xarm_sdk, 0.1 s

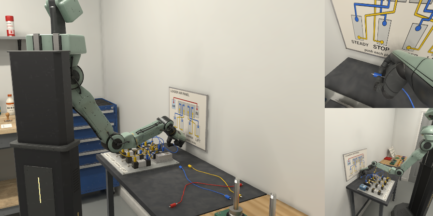R 679 -361 32, 36 32 -87, 67 -75 0, 0, tips 22 42 128, 25 69 130, 8 54 76, -13 51 67. Base. Camera -1187 -768 651, 95 24 -19, 25 -97 0
arm.set_servo_cartesian([679.0, -361.0, 32.0, -179.9, -29.0, 41.8])
arm.set_gripper_position(2)
arm.move_thumb(22.3, 42.2, 127.9)
arm.move_index(24.7, 69.3, 130.5)
arm.move_middle(7.8, 53.7, 75.8)
arm.move_ring(-13.5, 51.2, 67.4)
base.move(0.0, 0.0, 0.0)

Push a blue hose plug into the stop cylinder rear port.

arm.set_servo_cartesian([674.9, -355.9, 53.2, -184.1, -23.7, 45.2])
arm.set_gripper_position(0)
arm.move_thumb(23.1, 47.5, 125.9)
arm.move_index(25.8, 62.3, 127.3)
arm.move_middle(7.8, 53.5, 76.4)
arm.move_ring(-13.5, 51.3, 67.2)
base.move(0.1, 0.1, 0.0)
